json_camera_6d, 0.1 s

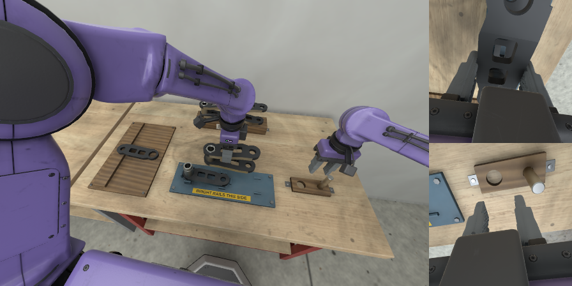R 352 88 552, 0 65 76, 99 11 -10, 38. L 44 27 543, -1 64 77, -15 76 -63, 56. Base. Head 11 50. Camera 602, 0 -64 -76
{"right": {"position": [0.352, 0.088, 0.552], "rotation": [0.148, -0.755, 0.639, 0.989, 0.112, -0.097], "gripper": 0.038}, "left": {"position": [0.044, 0.027, 0.543], "rotation": [0.988, 0.127, -0.087, -0.153, 0.758, -0.634], "gripper": 0.056}, "base": [0.000, 0.000, 0.000], "head": [0.187, 0.870]}

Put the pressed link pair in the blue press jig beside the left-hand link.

{"right": {"position": [0.400, 0.095, 0.552], "rotation": [0.149, -0.753, 0.640, 0.989, 0.107, -0.104], "gripper": 0.038}, "left": {"position": [0.082, 0.067, 0.554], "rotation": [0.988, 0.121, -0.098, -0.156, 0.756, -0.636], "gripper": 0.045}, "base": [0.000, 0.000, 0.000], "head": [0.187, 0.869]}
